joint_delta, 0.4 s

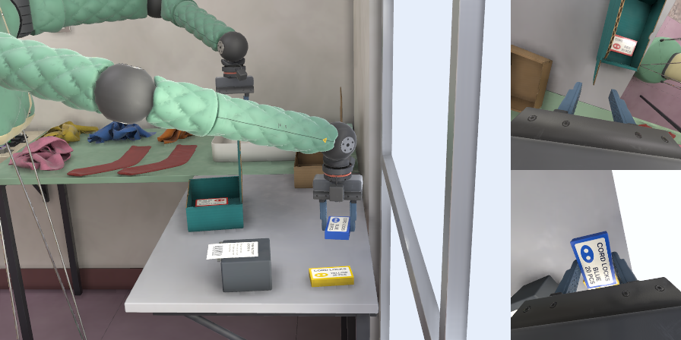R joints 80 28 -103 58 91 -69 -49, 991 -264 88, 0 0 -100, 98 -18 0, 55. L joints 90 50 -103 110 89 -73 -26, 733 212 241, -2 -10 -99, -100 -9 2, 50. Torso joints 801. Base. Camera 861 -1735 736, -4 95 -32, 100 2 -5

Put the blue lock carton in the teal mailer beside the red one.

R541572483689475489756497 L501500501499502498499500 T497 B500500500
